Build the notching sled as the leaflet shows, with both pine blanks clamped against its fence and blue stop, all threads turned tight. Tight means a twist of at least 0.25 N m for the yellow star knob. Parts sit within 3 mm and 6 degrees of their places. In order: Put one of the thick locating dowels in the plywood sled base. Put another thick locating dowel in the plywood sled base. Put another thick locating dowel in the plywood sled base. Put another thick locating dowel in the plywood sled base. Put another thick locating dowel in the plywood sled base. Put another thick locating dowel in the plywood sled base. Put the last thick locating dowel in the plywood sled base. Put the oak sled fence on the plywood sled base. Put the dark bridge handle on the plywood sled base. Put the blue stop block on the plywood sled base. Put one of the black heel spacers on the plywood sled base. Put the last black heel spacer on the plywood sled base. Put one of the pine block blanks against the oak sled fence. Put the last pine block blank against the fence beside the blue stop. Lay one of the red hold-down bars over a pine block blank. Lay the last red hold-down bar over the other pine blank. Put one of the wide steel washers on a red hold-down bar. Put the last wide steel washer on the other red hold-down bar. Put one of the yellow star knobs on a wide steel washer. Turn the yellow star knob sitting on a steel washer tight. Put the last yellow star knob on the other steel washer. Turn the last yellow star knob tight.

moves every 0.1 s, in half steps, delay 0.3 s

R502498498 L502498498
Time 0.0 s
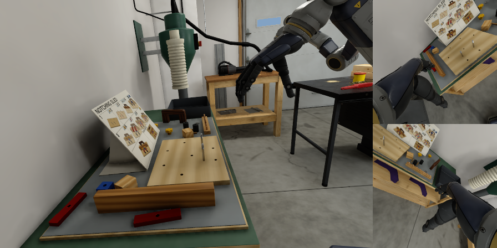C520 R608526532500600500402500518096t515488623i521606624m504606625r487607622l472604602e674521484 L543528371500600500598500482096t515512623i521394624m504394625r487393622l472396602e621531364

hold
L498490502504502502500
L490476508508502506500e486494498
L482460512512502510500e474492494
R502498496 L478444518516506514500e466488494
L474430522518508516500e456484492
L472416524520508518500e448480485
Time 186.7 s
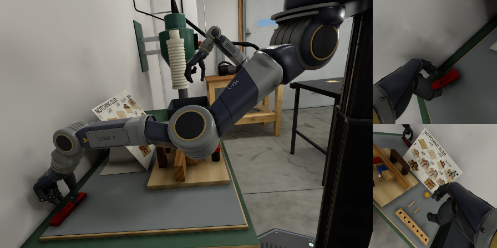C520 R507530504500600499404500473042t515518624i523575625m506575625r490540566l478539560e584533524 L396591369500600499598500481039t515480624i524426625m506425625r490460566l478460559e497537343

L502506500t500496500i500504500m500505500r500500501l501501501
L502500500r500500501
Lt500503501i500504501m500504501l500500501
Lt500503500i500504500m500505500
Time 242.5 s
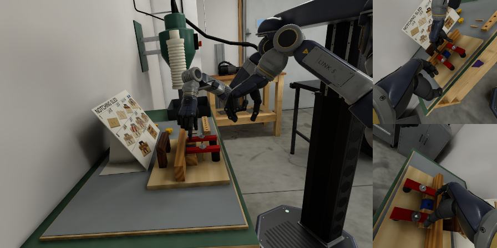C520 R495572433500600500470500404053t515499625i515590625m506544574r490541566l478540559e547556508 L536550396500600500594500466038t515480624i524427625m507427625r490460566l479461560e599545338

R449498612500506500500t500508499i500496500e506486536
R451498612500508500500t500511500e502484534
R451498612500508500500t500504500i500494500m500500499r500500499e498480532
R451498612502506500500t500502500i500499500m500499500e494474530
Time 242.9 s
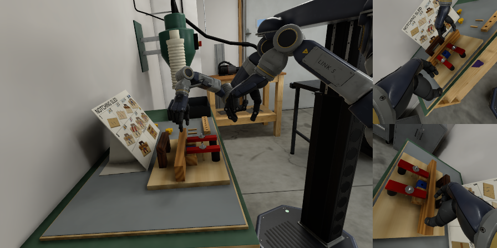C520 R485572454500600500466500406042t515505625i515581625m506544574r490541566l478540559e549555516 L536550396500600500594500466038t515480624i524427625m507427625r490460566l479461560e599545338

R451504608502506500500t500502500i500497500m500499500e490472526
R453510604500508502500t500510499i500492499m500500498r500500498l501500498e488472522
R459526594500508502500t500501500i499500500m500501500r500500501l500499500
R465540580502506500500t500499500i500504500
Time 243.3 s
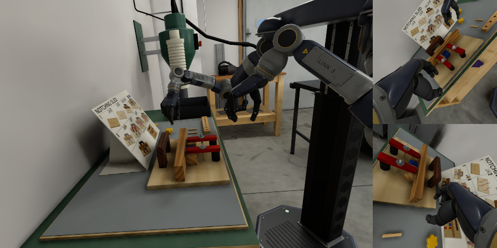C520 R473572479500600500461500408033t515512624i515577625m506543574r490541566l478540559e549550523 L536550396500600499594500466038t515480624i524427625m507427625r490460566l479461560e599545338

R475548556502504500500t500497500r500500501
R486548534502504502500i500503500
R494536518
R500522506
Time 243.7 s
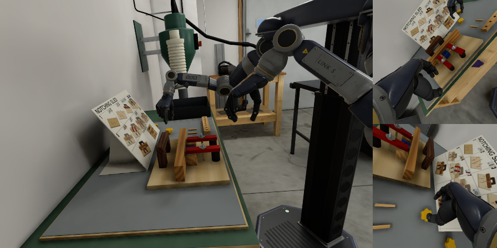C520 R464579499500600500456500410030t515515624i515577625m506544574r490540566l478539559e547546527 L536550397500600499594500466038t515480624i524427625m507427625r490460566l479461560e599545338

hold
hold
R502498500
hold
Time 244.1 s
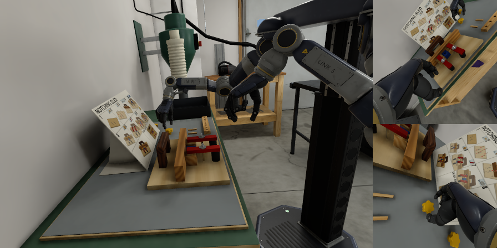C520 R462587503500600500455500411031t515515624i515578625m506544574r490540566l478539559e547546526 L536550396500600499594500466038t515480624i524427625m507427625r490460566l479461560e599545338

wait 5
R502502498500502500500
R502508498
R504518498498502500500
R504526498t500504500i500496500
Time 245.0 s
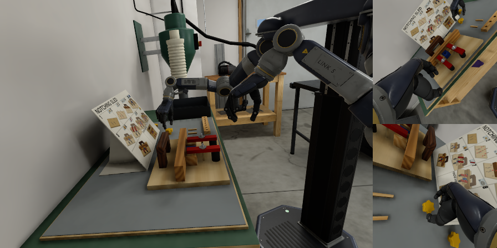C520 R462587503500600500455500411031t515515624i515579625m506544574r490540566l478539559e547546526 L536550396500600499594500466038t515480624i524427625m507427625r490460566l479461560e599545338

R504522498t500505500i500495500
R502514498
R502506498t500504500i500495500
Rt500503500i500495500
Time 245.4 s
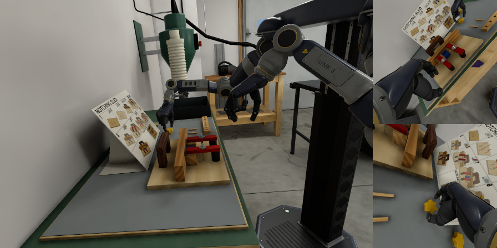C520 R462591502500600499454499411030t515516624i515578625m506544574r490540566l478539559e547548525 L536550396500600499594500466038t515480624i524427625m507427625r490460566l479461560e599545338

Rt500503500
Rt500499500i500499500
Rt500505499i501495499m500500499r500500499
Rt500511498i501489498m500500497r500500497l501501498
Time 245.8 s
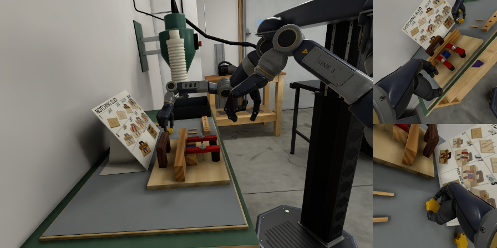C520 R462593502500600499454499411022t515521624i515572625m506544574r490540566l478539559e548548524 L536550396500600499594500466038t515480624i524427625m507427625r490460566l479461560e599545338

Rt501514497i502486497l501501497
Ri501487497m500500497r500500497
R504492500t501515497i501486497m500500497r500500497l501500498
R504482498m500500497r500500497l501500498
R508462490500494500500m500500497r500500497l500500498
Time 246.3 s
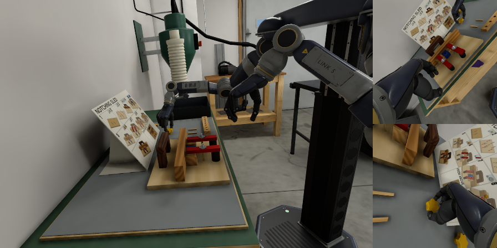C520 R462593502500600499454499411020t515522624i516570625m506544572r490541564l479539558e548548524 L536550396500600499594500466038t515480624i524427625m507427625r490460566l479461560e599545338

R514444480500488500500t501514497m500500497r500500497l500500498
R524426466500478500500e488480512
R532414454500472500500m500500497r500501497l500501498
R541416442500466500500
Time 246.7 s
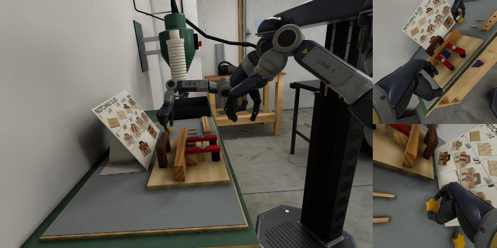C520 R463589501500600499455499411020t515522624i515570625m506544568r490540560l479540555e547548525 L536550397500600499594500466038t515480624i524427625m507427625r490460566l479461560e599545338

R547426428500462498500
R555448419500462498500m500501498r499501499l500501499
R561468409500460500500
R567484403500460500500e490506476
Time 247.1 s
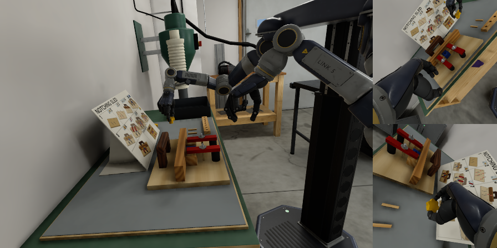C520 R469572492499600500475500403020t515522624i515570625m506544564r491541557l479540552e545544527 L536550397500600499594500466038t515480624i524427625m507427625r490460566l479461560e599545338

R569494399500462498500e490508474
R571498397498462498500e486510466
R569498399498462500500
R565502405500464500500
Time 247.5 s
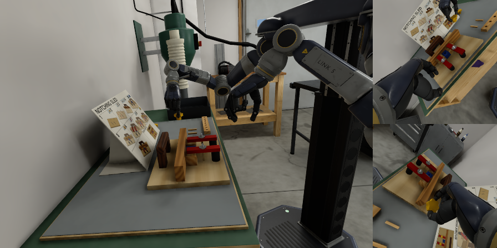C520 R482564472499600500505500400020t515522624i515570625m506545563r490542556l478541552e542544522 L536550396500600499594500466038t515480624i524427625m507427625r490460566l479461560e599545338

R559508415500468498500
R547512434498476498500
R532514454498482500500
R518514476
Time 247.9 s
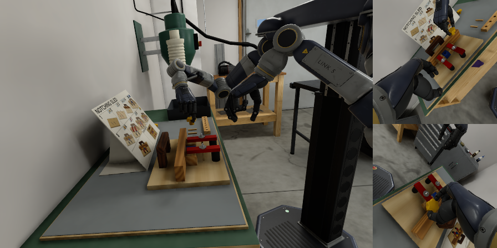C520 R497564450500600500533500406020t515522624i515570625m506545563r490542556l478541552e540547514 L536550396500600499594500466038t515480624i524427625m507427625r490460566l479461560e599545338

R508512492500498500500
hold
hold
R500500500498500500500
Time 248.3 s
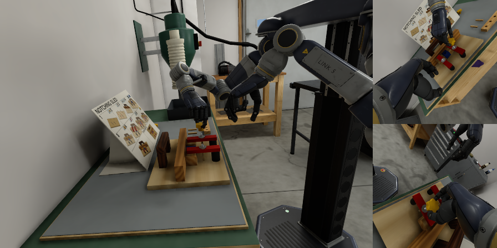C520 R504568439500600500546500411020t515522624i515570625m506545563r490542556l478541552e539548508 L536550396500600499594500466038t515480624i524427625m507427625r490460566l479461560e599545338

hold
hold
hold
hold
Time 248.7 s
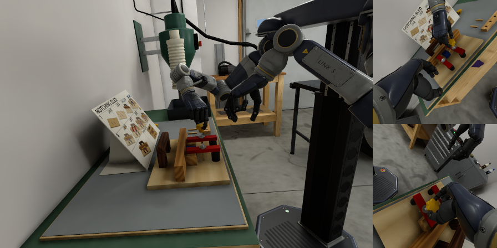C520 R504569439500600500546499411020t515522624i515570625m506545563r490542556l478541552e539549508 L536550396500600499594500466038t515480624i524427625m507427625r490460566l479461560e599545338

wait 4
R502502502502500502500
R502506504
R502508504
R502508504
R502506502
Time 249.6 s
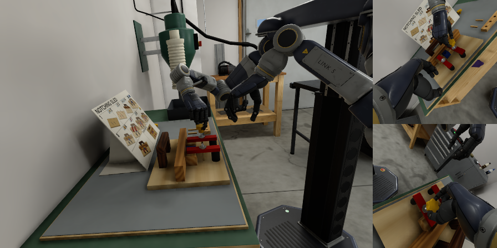C520 R504569439500600500546500411020t515522624i515570625m506545563r490542556l478541552e539549508 L536550396500600499594500466038t515480624i524427625m507427625r490460566l479461560e599545338

R502504500
R502506500
R502512500
R502498500
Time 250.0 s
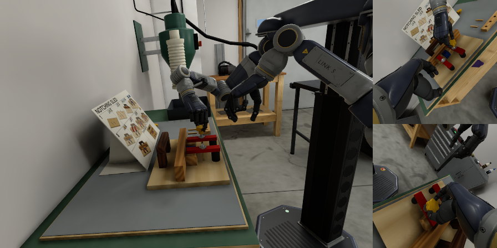C520 R504571440499600500546500411020t515522624i515570625m506545563r490542556l478541552e540550509 L536550396500600499594500466038t515480624i524427625m507427625r490460566l479461560e599545338

hold
hold
hold
hold
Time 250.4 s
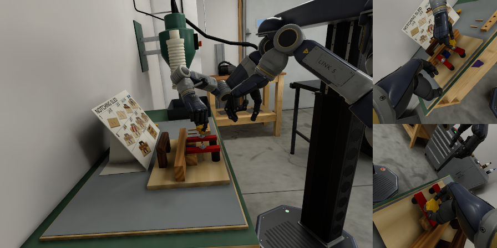C520 R504571440499600500546500411020t515522624i515570625m506545563r490542556l478541552e540550508 L536550396500600499594500466038t515480624i524427625m507427625r490460566l479461560e599546338

hold
hold
R502496502492500500500
R504494502488500500500
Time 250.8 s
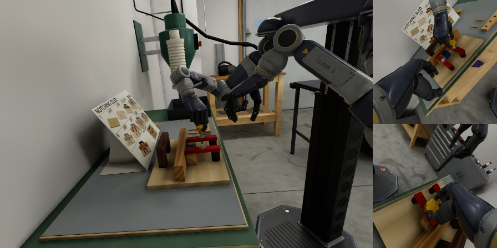C520 R504571440500600500546500411020t515522624i515570625m506545563r490542556l478541552e540550508 L536550396500600499594500466038t515480624i524427625m507427625r490460566l479461560e599546338

R504498502492500500500
R502504500
R502506500
R502506500
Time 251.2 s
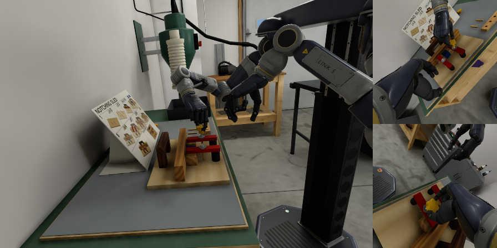C520 R504570440500600495546496411020t515522624i515570625m506545563r490542556l478541552e541551509 L536550396500600499594500466038t515480624i524427625m507427625r490460566l479461560e599546338

R502508500
R502508500
hold
hold
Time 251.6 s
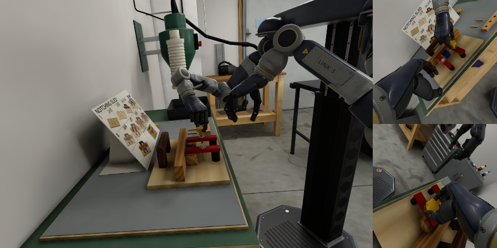C520 R504572440500600494546495412020t515522624i515570625m506545563r490542556l478541552e542552509 L536550396500600499594500466038t515480624i524427625m507427625r490460566l479461560e599545338

L504498498
L506498490
L510500478
Rt501513497i503485496r500501499 L516500460
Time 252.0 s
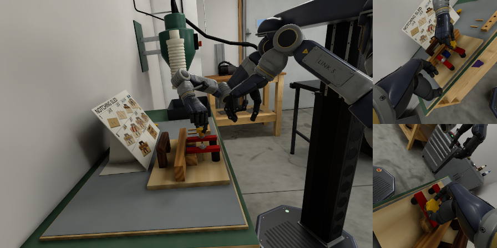C520 R504573439500600494546495412020t515522624i515570625m506545563r490542556l478541552e543552509 L536550396500600499594500466038t515480624i524427625m507427625r490460566l479461560e599545338

L523500444
L525500438
L525498440
L518498456
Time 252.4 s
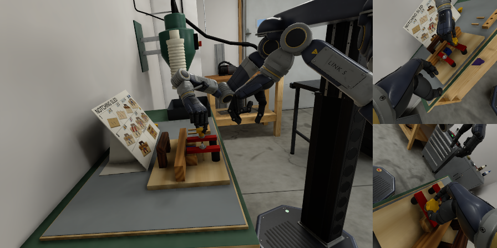C520 R504573439500600494546495411020t515522624i515570626m506545563r490542556l478541551e543552509 L539550389500600500594500466038t515480624i524427625m507427625r490460566l479461560e603547337

L512500474500500500500
L506500488
hold
hold
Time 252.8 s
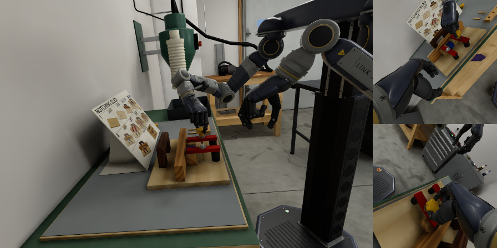C520 R504573439500600495546495411020t514522624i515570625m506545563r490543556l478541551e543552509 L543550378500600500594500466038t515480624i524427625m507427625r490460566l479461560e614550335

hold
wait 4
R504500502498544500500t502517496i502483495
R504500502500590500500t502518496i502482495
R504498502500606500500t504518496 L504498504
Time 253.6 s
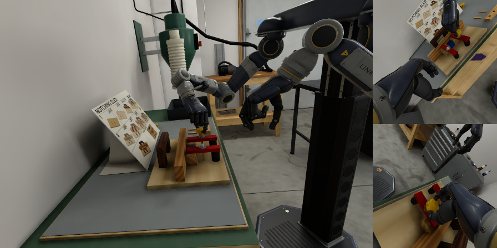C520 R504573439500600494546495411020t514522624i515570625m506545563r490543556l478541551e543552509 L543550377500600500594500466038t515480624i524427625m507427625r490460566l479461560e615550335

R502500500498606500500
R500500500498606500500i502481495
R500500500500608500500
R502500500500608500500e534522466
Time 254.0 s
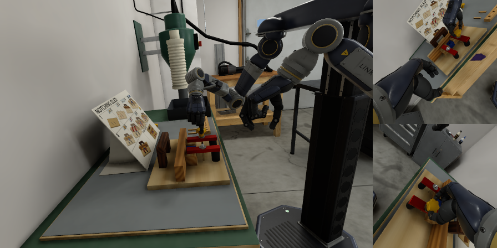C520 R504573439496600496484495401020t513523624i515570625m506545563r490543556l478541551e555561510 L543550377500600500594500466038t515480624i524427625m507427625r490460566l479461560e615550335

R502500502500608500500t502513498i502486497
R500500502500608500500t501504499i501495499
R500498502500600502500t499499500i500501500
R500498502500562502500t500498500i500502500
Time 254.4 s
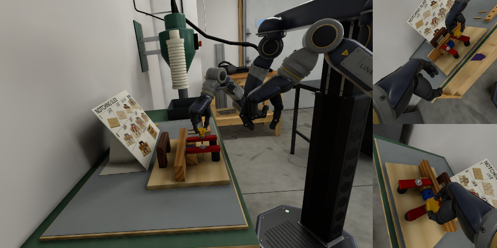C520 R504573439495600499417496444020t515523624i515570625m506545563r490543556l478541551e567569504 L543550377500600500594500466038t515480624i524427625m507427625r490460566l479461560e615550335

Rt500497500i500503500
Rt501496500i500504500
R502500502500492500500t501494500i500506500m500499505r500500503l500499502
R502500502500456494500m500499506r500499504l501498506
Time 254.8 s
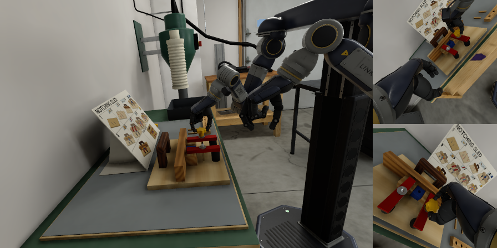C520 R504573439495600502400495499024t514520624i515573626m506545563r490543556l478541551e563569496 L543550377500600500594500466038t515480624i524427625m507427625r490460566l479461560e615550335

R502500502498420490500t500498501m500500506r500498507e512500538
R502498502498404492500m500500506r500499504l500500502
R502498502498400498500m500500505r500501503l500500502
R502498502498400500500m500499504r500500502
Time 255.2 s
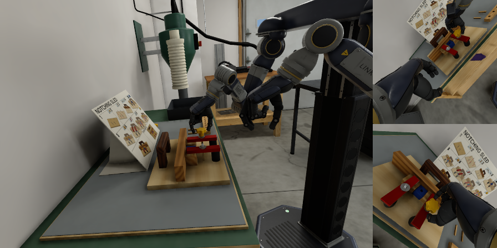C520 R504573439498600501403499477031t515515624i515578626m506544568r490542559l479540555e564569497 L543550377500600500594500466038t515480624i524427625m507427625r490460566l479461560e615550335

R502498500498400500500r500500502
R502498500498398500500l500500502
R500498502498398500500r500500502
R500496502498400500500
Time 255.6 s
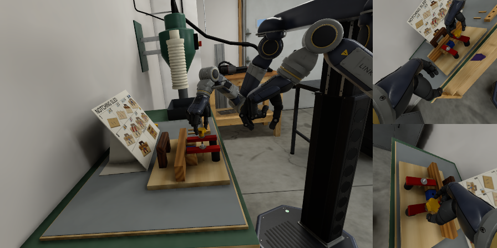C520 R504573440500600501445501416031t515515625i515579626m506544573r490541564l478539558e562567505 L543550377500600500594500466038t515480624i524427625m507427625r490460566l479461560e615550335

R502496500498402500500t500505500i499496500r500499501
R504498500498400500500t500506500i499495500e428438485
R504498500498408500500i500495500
R502498500500444500500t500505500i500494500
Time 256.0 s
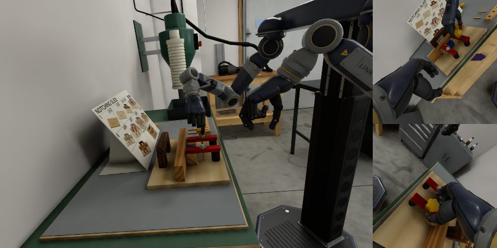C520 R504573440500600500520500402031t515515625i515579626m506543574r490541566l478539560e549558509 L543550377500600500594500466038t515480624i524427625m507427625r490460566l479461560e615550335

R502498500500488500500t500503499
R502498502500540500500t501509498i501491498m500500499r500500498l501500498
R502500502500582500500t501516496i502486496m500500497r500500497
R502500502500598500500t502517496i502485496l501500497
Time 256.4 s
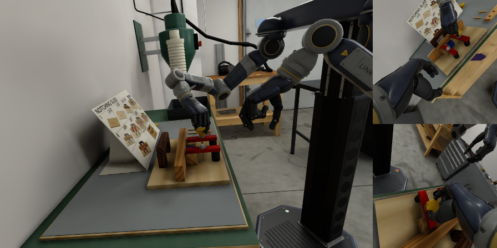C520 R504573439500600500567500426022t515521625i515572626m506543574r490540566l478539560e536547505 L543550377500600500594500466038t515480624i524427625m507427625r490460566l479461560e615550335

R502498502500600500500i502484496m500500497r500500497
R502498502500600500500t504517496i502483496m500500497r500500497l501500498e566548507
R500498500500600500500m500500497l501500498
R500498502500600500500m500500497r500500497l500500498
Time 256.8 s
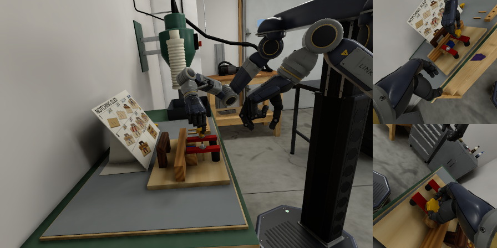C520 R504573440500600500513500401019t513523624i515571625m506543571r490540563l479540557e546556509 L543550377500600500594500466038t515480624i524427625m507427625r490460566l479461560e615550335

R502498502500600502500
R502498502502600500500t503516496i502484496m500500497r500501497l500500498
R502498502502600500500t501511497i501488497
R502498502500600500500t500504499i500496499m500500501r500500501l501500500
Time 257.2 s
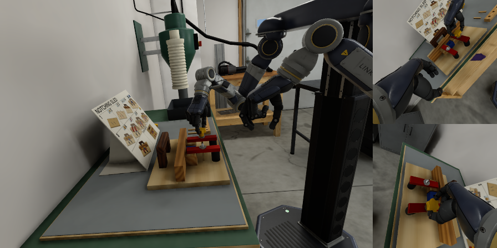C520 R504573439501600499441500420019t515524624i515571625m506543567r490540560l479540554e560565508 L543550377500600500594500466038t515480624i524427625m507427625r490460566l479461560e615550335

R502498502500592500500t500499500i500501500l500500501e470492464
R500498502502558502500t500498500i500502500
R500498502502512502500t500497500i500503500
R502500502500460500500t500497500i500504500
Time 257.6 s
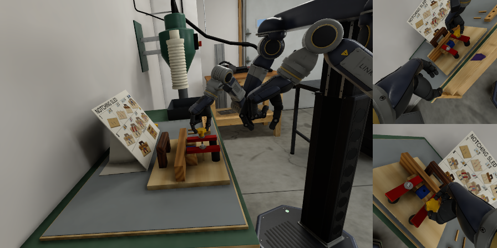C520 R504573439501600499402500483020t515523624i515572625m506543566r490540559l479540553e564569499 L543550377500600500594500466038t515480624i524427625m507427625r490460566l479461560e615550335

R502500502500420498500t500494500i500505500m500500503r500500502l500500502
R502498502500402500500m500500505r500499503l500500504
R502498502498400502500m500500505r500500502e496488542
R502498500498400502500m500500504r500500502l501499502
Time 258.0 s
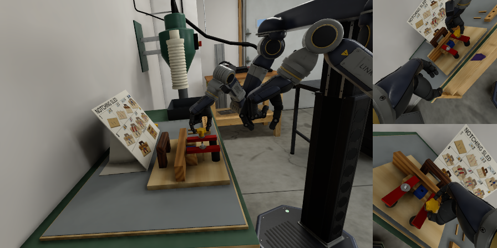C520 R504573439500600500403500477025t515519624i515576625m506543567r490540560l478540554e562568498 L543550377500600500594500466038t515480624i524427625m507427625r490460566l479461560e615550335

R502498500500400500500r500500502l501500502
R500498500500400500500
R502498502498398500500r500500502l500500501
R502498502498398500500
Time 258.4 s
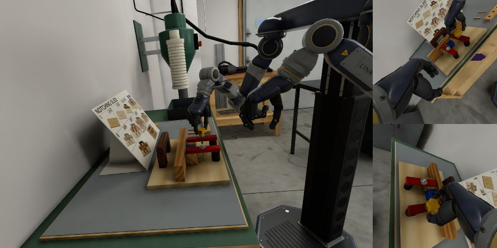C520 R504573439500600500445500416031t515515624i515579625m506543573r491540563l479539558e562567507 L543550377500600500594500466038t515480624i524427625m507427625r490460566l479461560e615550335

R502498500498400500500t500504500i499496500r500501502
R502498500498402500500t500505500
R502498500500408500500t500505500i500495500
R502496500500444500500t500504500i500495500
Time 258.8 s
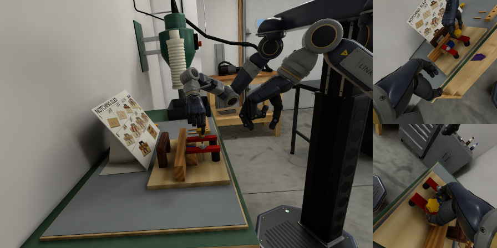C520 R504573440499600500520500402031t515515624i515579625m506543574r491540565l479539559e549557510 L543550377500600500594500466038t515480624i524427625m507427625r490460566l479461560e615550335

R502496500498482500500t500503500i500495500
Rt500503500i500496500
R504500502500500500500t500499500i500499500
Rt501506499i501493499r499500499
